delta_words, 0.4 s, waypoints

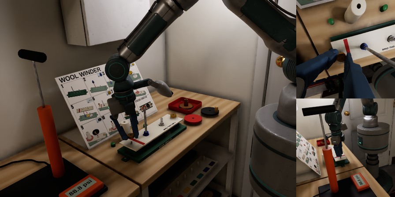R -75 433 757, 12 99 3, 94 -12 30, 23. Base. Camera 517, -2 37 93, 100 6 0

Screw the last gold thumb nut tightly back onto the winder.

R down 8 near 2 tipaway 0 close 12 B501500500
